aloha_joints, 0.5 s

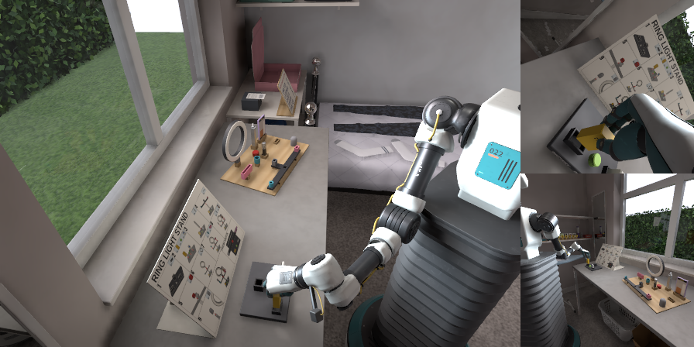R joints 32 -7 61 -48 -76 47, 574 -279 110, -14 -27 -95, 71 -69 9, 13, tips 15 35 126, 21 65 128, 2 63 130, -10 40 66, -21 39 59. Torso joints 451. Base. Camera 932 122 1002, -48 -61 -63, -76 65 -4
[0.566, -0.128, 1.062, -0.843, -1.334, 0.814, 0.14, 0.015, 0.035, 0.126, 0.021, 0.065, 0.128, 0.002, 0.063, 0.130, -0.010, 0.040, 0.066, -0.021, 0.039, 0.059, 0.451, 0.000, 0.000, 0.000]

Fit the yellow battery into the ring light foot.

[0.565, -0.125, 1.036, -0.844, -1.314, 0.834, 0.00, 0.016, 0.070, 0.110, 0.020, 0.046, 0.123, 0.004, 0.047, 0.124, -0.010, 0.040, 0.067, -0.020, 0.039, 0.059, 0.451, 0.000, 0.000, 0.000]
